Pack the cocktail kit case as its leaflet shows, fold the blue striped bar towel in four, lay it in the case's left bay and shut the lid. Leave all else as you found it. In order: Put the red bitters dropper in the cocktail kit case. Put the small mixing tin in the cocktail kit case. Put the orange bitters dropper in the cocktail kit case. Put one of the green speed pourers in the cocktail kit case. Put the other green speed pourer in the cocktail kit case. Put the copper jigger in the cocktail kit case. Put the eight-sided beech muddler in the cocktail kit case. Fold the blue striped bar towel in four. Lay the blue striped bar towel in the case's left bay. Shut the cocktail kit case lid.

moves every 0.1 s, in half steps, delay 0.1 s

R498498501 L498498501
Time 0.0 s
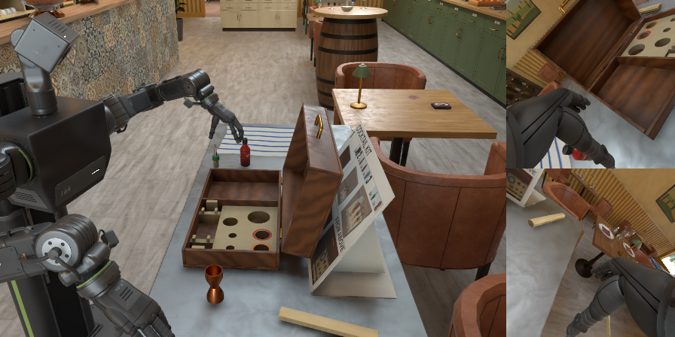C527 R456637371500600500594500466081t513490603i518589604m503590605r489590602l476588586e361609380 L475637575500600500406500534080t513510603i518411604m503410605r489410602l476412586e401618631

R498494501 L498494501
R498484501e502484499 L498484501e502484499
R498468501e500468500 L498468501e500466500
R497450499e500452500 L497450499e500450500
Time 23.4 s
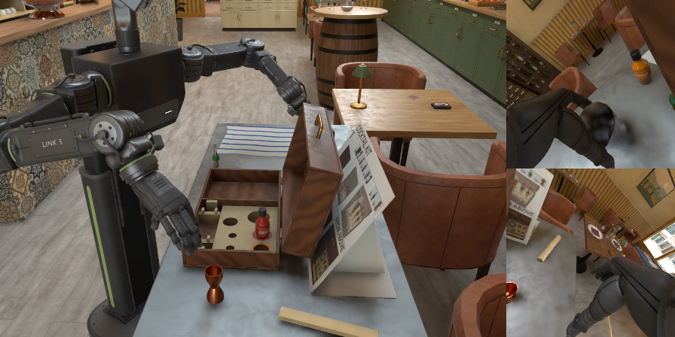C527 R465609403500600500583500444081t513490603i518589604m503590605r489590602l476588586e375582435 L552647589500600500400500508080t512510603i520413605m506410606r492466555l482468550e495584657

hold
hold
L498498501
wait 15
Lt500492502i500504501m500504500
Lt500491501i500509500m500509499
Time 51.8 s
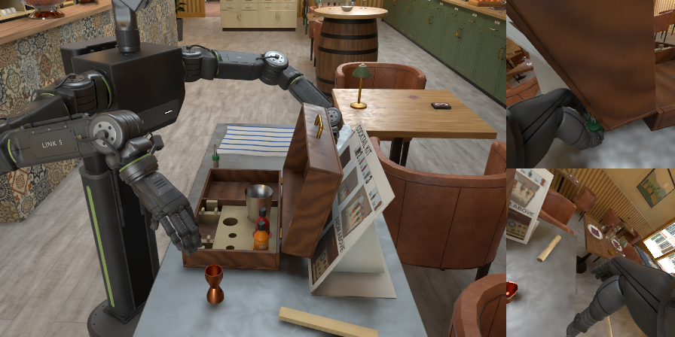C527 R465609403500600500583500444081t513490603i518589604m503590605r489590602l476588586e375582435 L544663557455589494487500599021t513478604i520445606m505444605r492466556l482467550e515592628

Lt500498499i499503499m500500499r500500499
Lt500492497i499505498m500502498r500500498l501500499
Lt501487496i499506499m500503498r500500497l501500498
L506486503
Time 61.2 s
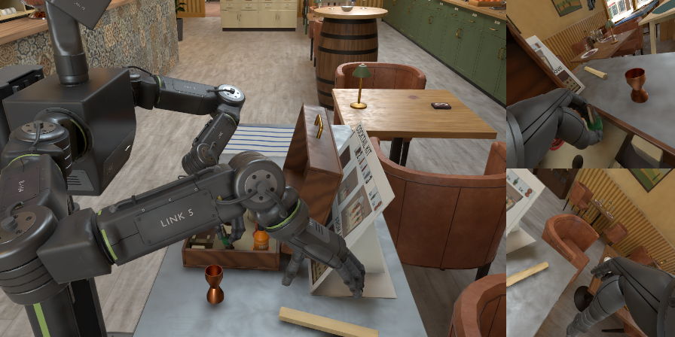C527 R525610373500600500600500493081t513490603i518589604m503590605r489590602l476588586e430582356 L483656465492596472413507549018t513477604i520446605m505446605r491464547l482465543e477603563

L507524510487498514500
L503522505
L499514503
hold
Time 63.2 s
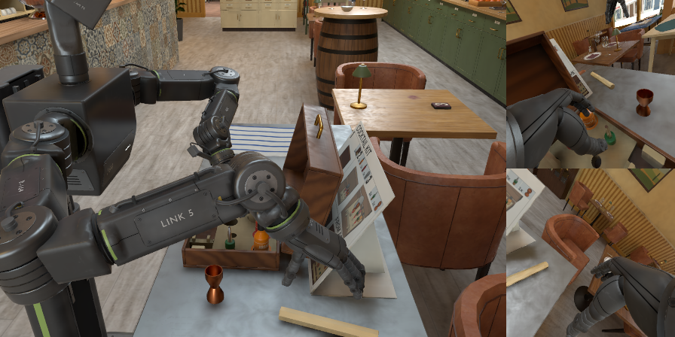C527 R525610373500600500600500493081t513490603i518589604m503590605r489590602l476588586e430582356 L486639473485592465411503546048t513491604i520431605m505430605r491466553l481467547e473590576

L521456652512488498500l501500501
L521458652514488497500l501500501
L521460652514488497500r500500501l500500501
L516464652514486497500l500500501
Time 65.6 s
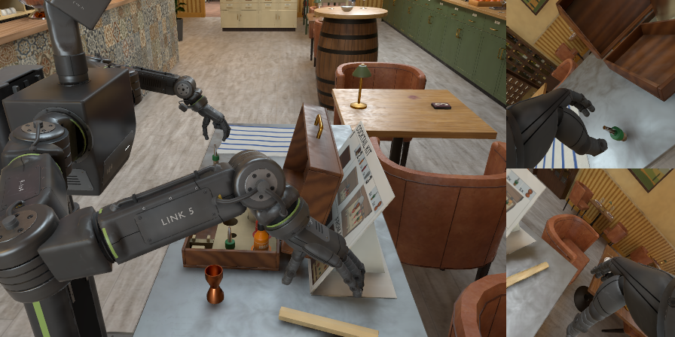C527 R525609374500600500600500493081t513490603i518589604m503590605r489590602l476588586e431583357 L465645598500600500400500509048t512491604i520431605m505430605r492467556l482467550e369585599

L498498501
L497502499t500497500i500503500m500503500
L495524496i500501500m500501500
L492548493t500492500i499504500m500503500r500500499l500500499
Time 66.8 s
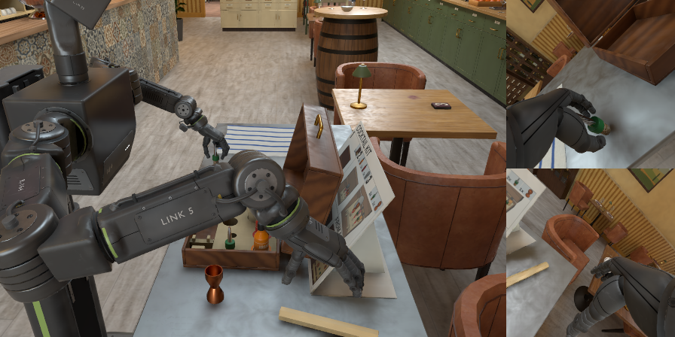C527 R525609374500600500600500493081t513490603i518589604m503590605r489590602l476588586e431582357 L464662597500600500400500509038t513486604i520435605m505435605r492466556l482467550e373588601

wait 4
L499500498
hold
hold
hold
Lt500497500i500502500m500503500
Lt500492500i500508500m500508500
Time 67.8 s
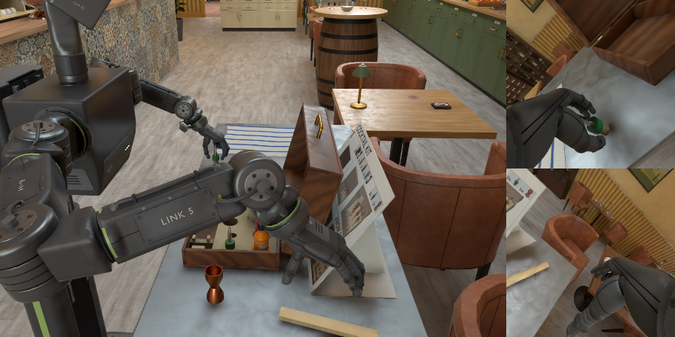C527 R525609374500600500600500493081t513490603i518589604m503590605r489590602l476588586e431582357 L464663596500600500400500509038t513486604i520435605m505435605r492466555l482467550e373588601

Lt500488500i500512500m500512500
Lt500489500i500512500m500512500
Lt500498500i500501500m500501500
Lt501494498i499500499m500501498r500500499l500500499
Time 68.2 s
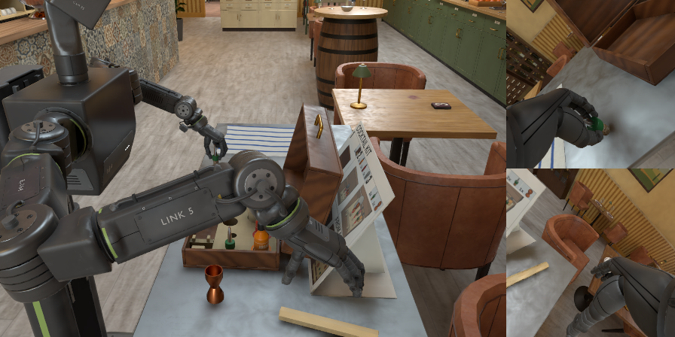C527 R525609374500600500600500493081t513490603i518589604m503590605r489590602l476588586e431582357 L464662596500600500400500509020t512478605i520446606m505445606r492466555l482467550e373588601

Lt501489496i499502498m500503497r500500497l500500498
Li499504499m500505498
L499492498t501490497i499506498m500507498l501500498
L501464488500506500500i499506499r500500498l501500498
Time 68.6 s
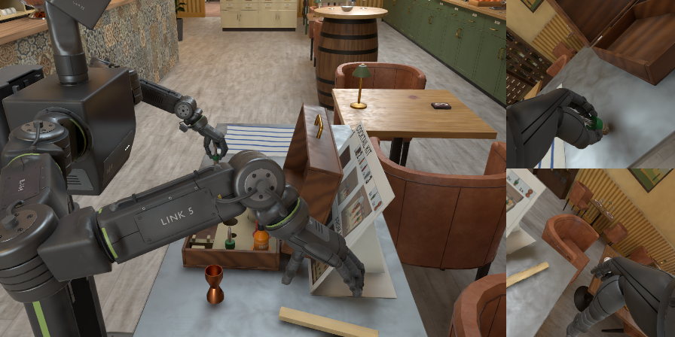C527 R525609374500600500600500493081t513490603i518589604m503590605r489590602l476588586e431582357 L464663596500600500400500509019t513476604i520444605m506444605r492466553l482467548e373588601

L502432474500516500500t500491498r500500498e491482496
L506408447500534500500r500500498l500500498e495476498
L512398424500552500500e507480505
L515400404500562500500t501489497m499505498r500500498l500500498e523484513
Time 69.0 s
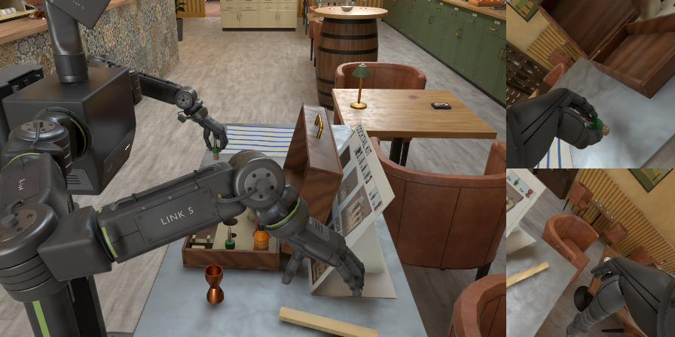C527 R525609374500600500600500493081t513490603i518589604m503590605r489590602l476588586e431582357 L465651591500600500402500521019t513477604i520445605m506445605r492467551l482467546e372586600

L520408395497566499500e540496520
L519422386497568499500e559500526
L521438381497568499500r500499498l500499499e577502532
L521458372498568501500e598498537
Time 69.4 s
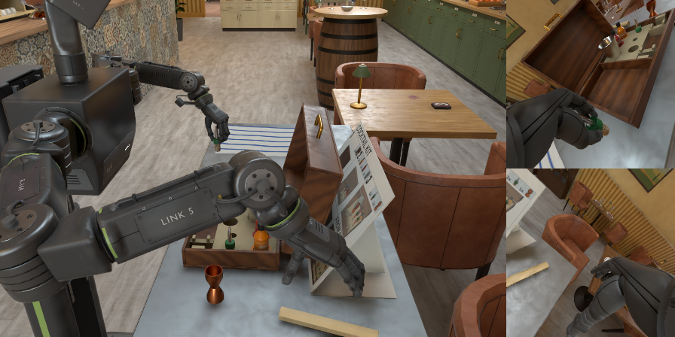C527 R525609374500600500600500493081t513490603i518589604m503590605r489590602l476588586e431582357 L468636573500600500418500557018t513476604i520445605m505445605r492467549l482467545e377584603

L522476365496568502500e621496536
L523490359496568500500e642494530
L523496359497566499500r500499499l500499499e657492520
L523500359497566499500
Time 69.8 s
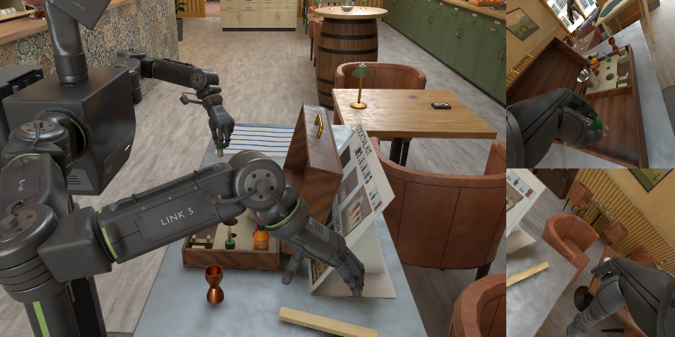C527 R525609374500600500600500493081t513490603i518589604m503590605r489590602l476588586e431582357 L473632550499600499447500585018t513476604i520445605m505445605r492466548l482466544e396583609

L523500357497566499500
L524500356497568499500
L524500356496568500500t500490498r499499500e691490447
L526504356497566499500e687492425
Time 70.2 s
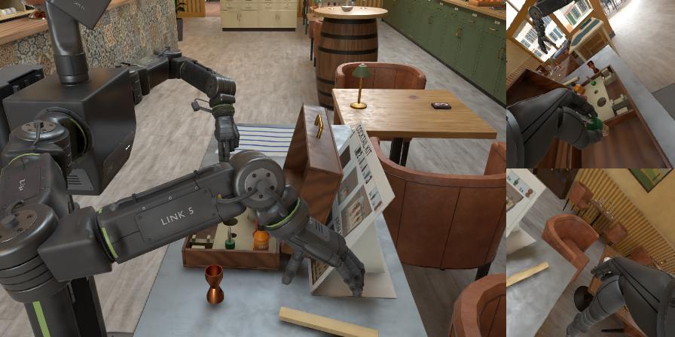C527 R525609374500600500600500493081t513490603i518589604m503590605r489590602l476588586e431582357 L477632526499600499484501599018t513476604i520445605m505445605r492465547l482465543e426582608

L523508355497566499500e678496405
L523520355497566499500e666502386
L523530357497566499500
L523544362497566499500
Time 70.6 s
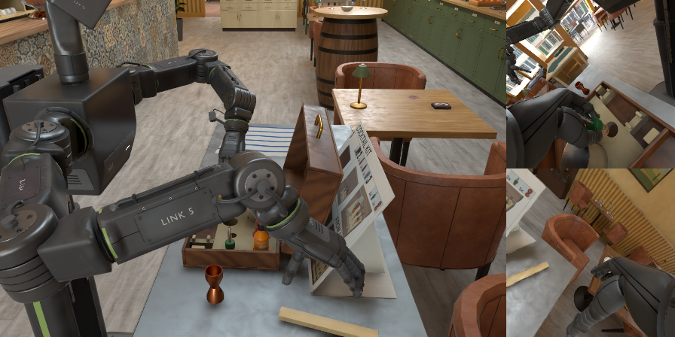C527 R525610374500600500600500493081t513490603i518589604m503590605r489590602l476588586e430582357 L482634501498600499524502597018t512476604i520445605m505445605r491464547l482465543e458581593

L520552374496562497500
L514560405496546497500
L508560442497528499500
L502544474
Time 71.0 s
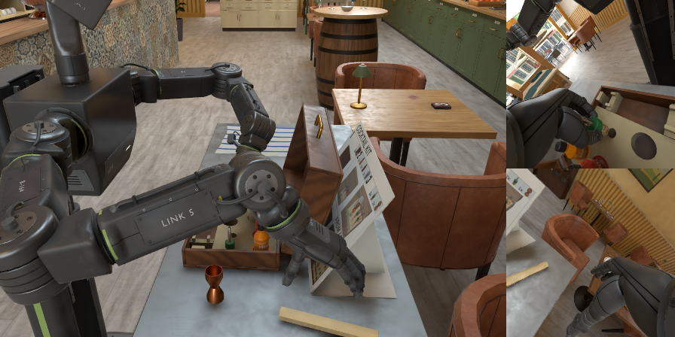C527 R525610373500600500600500493081t513490603i518589604m503590605r489590602l476588586e430582356 L485643481497600498555503584018t512476604i520445605m505445605r491464547l482465543e477587570

L499524494
L498508501499502498500e503498494
L498502501499500498500
hold
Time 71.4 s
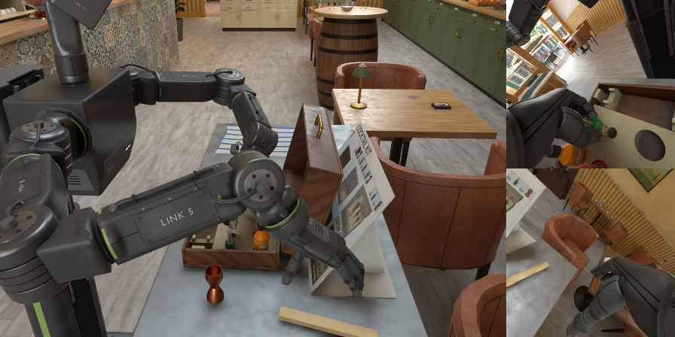C527 R525609373500600500600500493081t513490603i518589604m503590605r489590602l476588586e430582356 L486648479497600498558503582018t512476604i520445605m505445605r491464547l482465543e479590566

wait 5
L497500504
hold
hold
hold
L491506509487500489500
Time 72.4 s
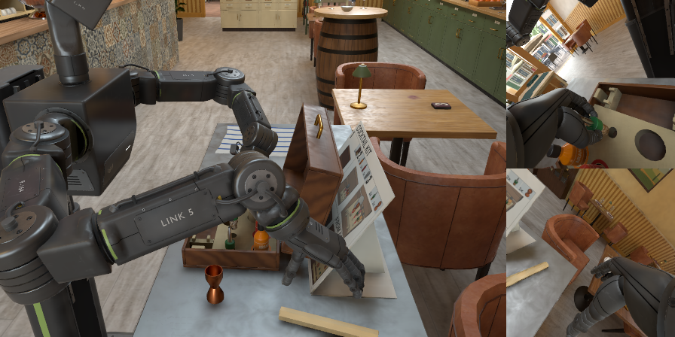C527 R525609373500600500600500493081t513490603i518589604m503590605r489590602l476588586e430582356 L486648479498600498557503582018t512476604i520445605m505445605r491464547l482465543e479590566

L484516517475500479500
L482526521466500473500
L483528520466500473500
L489526513475500479500
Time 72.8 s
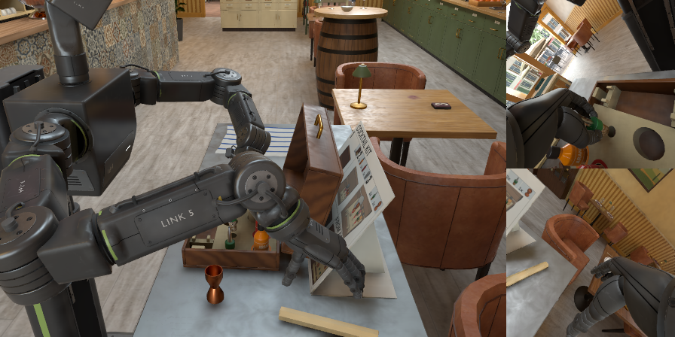C527 R525610373500600500600500493081t513490603i518589604m503590605r489590602l476588586e430582356 L484650480507599487558507581018t512476604i520445605m505445605r491464547l482465543e475592573

L492520506
L492512506
L491506509
L492504506505500506500
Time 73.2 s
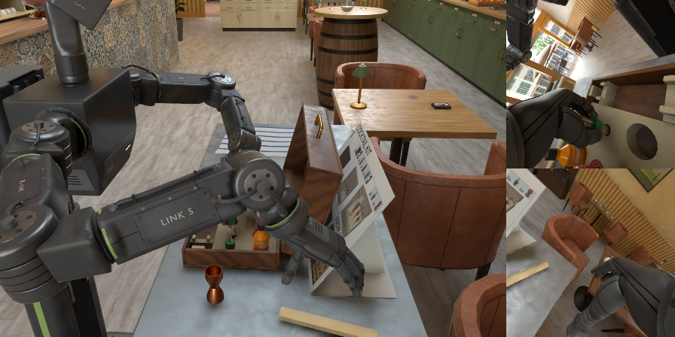C527 R525609373500600500600500493081t513490603i518589604m503590605r489590602l476588586e430582357 L483654482516596476559510580018t512476604i520445605m505445605r491464547l482465543e470596578

L498504501513500511500t500489497m501504499
L507506492524500519500
L514508484528500524500
L515514481528500524500
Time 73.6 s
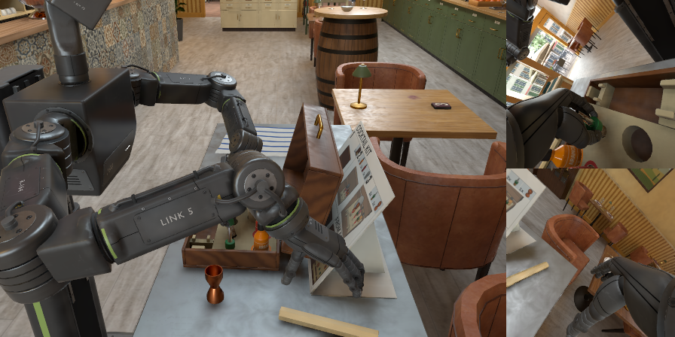C527 R525609374500600500600500493081t513490603i518589604m503590605r489590602l476588586e430582356 L483655482510598482558508581018t511476604i520445605m505444605r491464547l482465543e472596575

L510520486524500519500e531498443
L505522493e517504464
L502522499e508506480
Lt503490497m499506498
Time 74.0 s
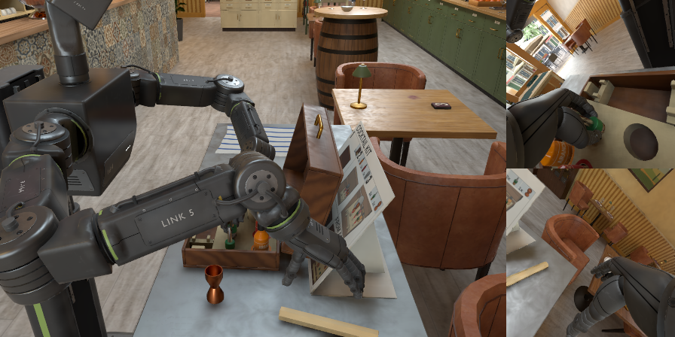C527 R525610373500600500600500493081t513490603i518589604m503590605r489590602l476588586e430582356 L485658480498600497557504582019t511476604i520445605m506444605r491464547l482465543e478596566

L496508502
hold
hold
hold
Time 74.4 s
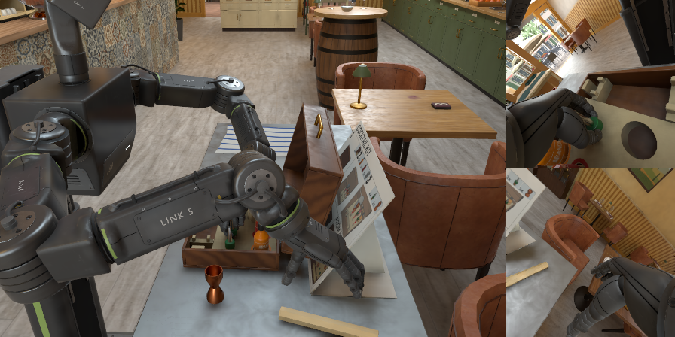C527 R525609373500600500600500493081t513490603i518589604m503590605r489590602l476588586e430582356 L485660480498600497557503582018t512476604i520445605m505444605r491464547l482465543e478596565

L499498503t501492498i500504499m500504499
Lt500497500i500501500m500501500
L499496503t500501500i500499500m500499500
Lt500501500i500499500m500499500
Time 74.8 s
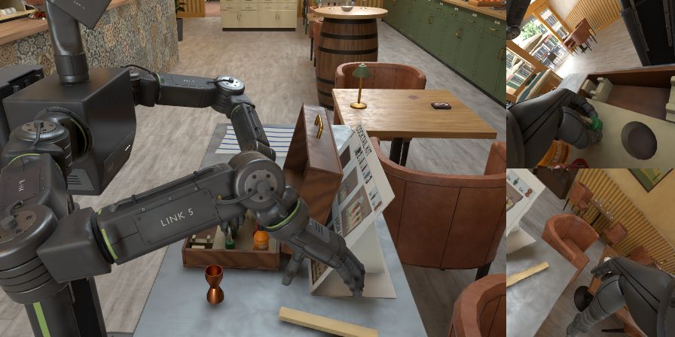C527 R525610373500600500600500493081t513490603i518589604m503590605r489590602l476588586e430582356 L485660480498600497557503582019t512476604i520445605m505444605r491464547l482465543e478596565

L498494501t500502500i500498500m500498500
L498490501t500502500i500497500m500498500
L498468501t500506500i500494500m500494500r500501501l500501501
L497444504t500511500i500489500m500490500r500502503l500500502
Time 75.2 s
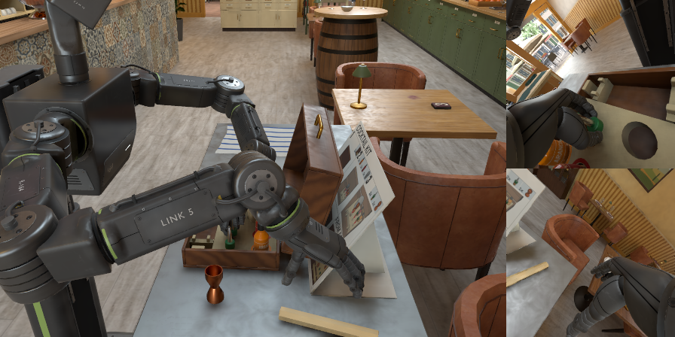C527 R525609373500600500600500493081t513490603i518589604m503590605r489590602l476588586e430582356 L485659480498600497557503582023t512479604i520443605m505442605r491464547l482465543e478596565

L499416503t501516500i500485500m500485500r500501505l500502504
L498402496t501517500i500484500m500484500l500501502e506448503
L492404468r500500502l501502503
L487416432r500500502l501501503
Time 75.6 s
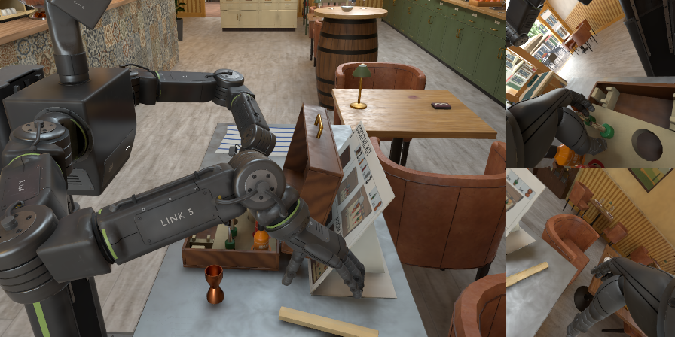C527 R525609373500600500600500493081t513490603i518589604m503590605r489590602l476588586e430582356 L485647480498600497557503582053t513493605i520427606m505427606r491466551l481466546e478590567

L481436399
L479456378502500499500r500500502e537476386
L476482368r500500502l500500501e532486375
L475506366502500499500e524496368
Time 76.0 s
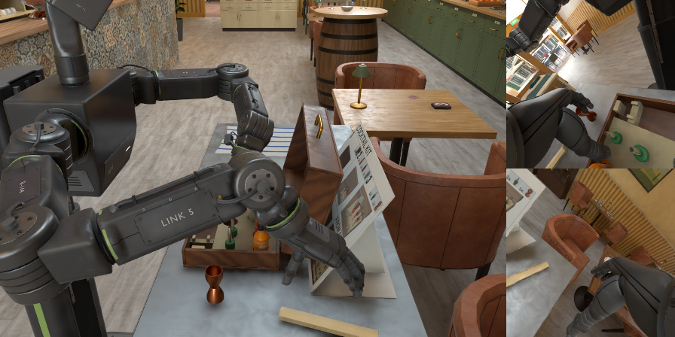C527 R525609373500600500600500493081t513490603i518589604m503590605r489590602l476588586e430583357 L483635465498600498558503582066t513500604i520422605m505421606r491466554l482468549e483584555

L476530372e513516369
L477544383501500497500e503522381
L482544405
L485536429
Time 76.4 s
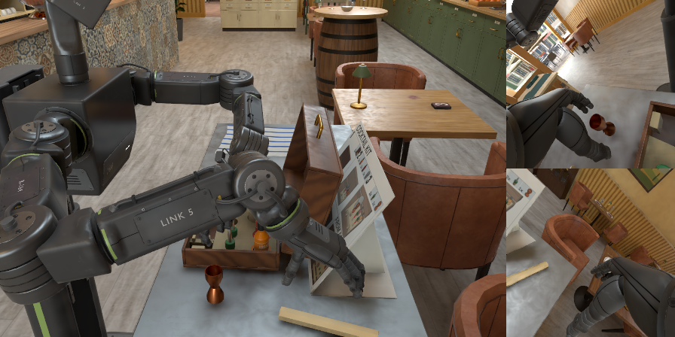C527 R525609373500600500600500493081t513490603i518589604m503590605r489590602l476588586e430582356 L479638442498600500558501582066t513500604i520422605m505421606r491466555l482468550e486584533

L492522459
L494512480
hold
hold
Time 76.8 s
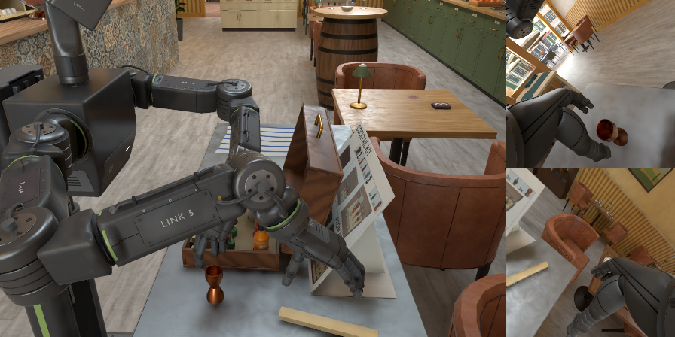C527 R525610373500600500600500493081t513490603i518589604m503590605r489590602l476588586e430583357 L478643432499600500558500582066t513500604i520422605m505421606r491466555l482468550e486587523

hold
hold
L498526501t500494500i500505500m500505500
L497550499
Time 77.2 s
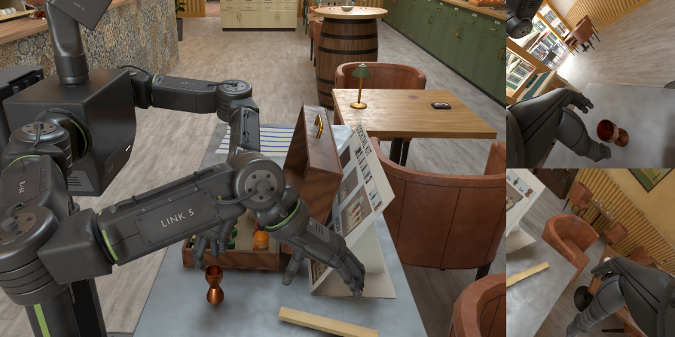C527 R525610373500600500600500493081t513490603i518589604m503590605r489590602l476588586e430583357 L477643432499600500558501582065t513500604i520422605m505421606r491466555l482468550e486587522

L497562499t500494500
L498554501501500497500i500501500m500501500
L498534501t500493500i499503500m500503499r500500499
L498516501t500499500i500501500m500501500r500500501
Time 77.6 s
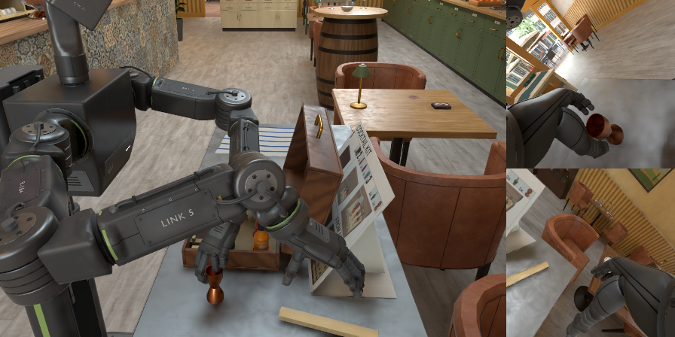C527 R525610373500600500600500493081t513490603i518589604m503590605r489590602l476588586e430583357 L478653432500600500558500582054t513494604i520426605m505426606r491466555l482468550e485593521

Lt500494500i500503500m500503500r501500500
Lt500502500i500501500m500501500r500500501
L497500504
Li500499500
hold
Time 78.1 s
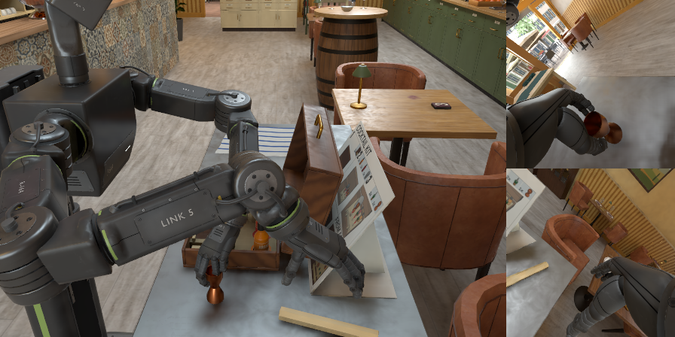C527 R525609373500600500600500493081t513490603i518589604m503590605r489590602l476588586e430583357 L478655431500600500558500582049t513491604i520429605m505429605r492466555l482468550e484594521

Lt500497500i500503500m500503500
Lt500491500i500509500m500508500
Lt500488500i500512500m500512500
Lt500489500i500512500m500512500
Lt500498500i500501500m500501500
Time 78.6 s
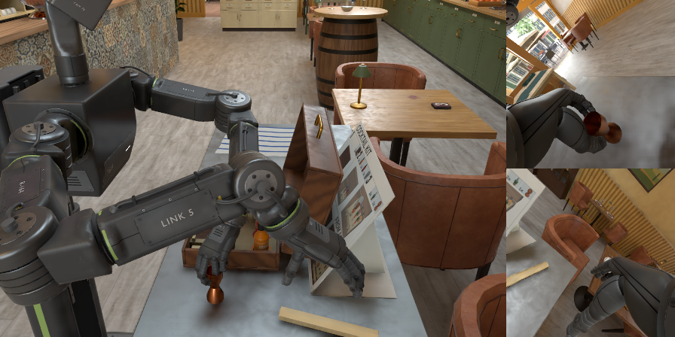C527 R525609373500600500600500493081t513490603i518589604m503590605r489590602l476588586e430583357 L478655432500600500558500582037t513485604i520436606m505436605r491466556l482468550e485594521

Lt500492498i499502499m500501499r500500498l500499499
Lt501484496i499505498m500503498l501500498
Lt501483496i499508498m500506498r500500497
L497494504t501483496i499511498m500510497l501499498
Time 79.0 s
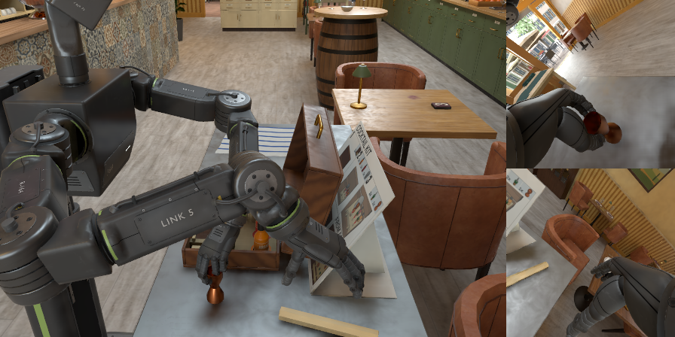C527 R525610373500600500600500493081t513490603i518589604m503590605r489590602l476588586e430583357 L478655432500600500558500582033t513483604i520437605m505437605r491466554l482467549e485594521

L492468511r500500498l501500498e505476509
L486440525r500500498e509458529
L472420555t502483496r500500498l500500498e513442554
L459414582e510440585
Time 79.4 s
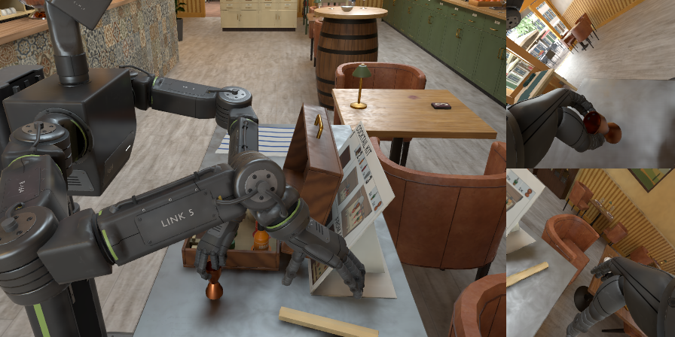C527 R525609373500600500600500493081t513490603i518589604m503590605r489590602l476588586e430582356 L477650433500600500558500582032t513482604i520438605m505438605r492466552l483467546e485591523

Re503502501 L449412601r500500498l500500498e504436599
L446412609e496436604
L454418614e487446613
L466428621t501483496m500508498r500499498l500499499e477462620
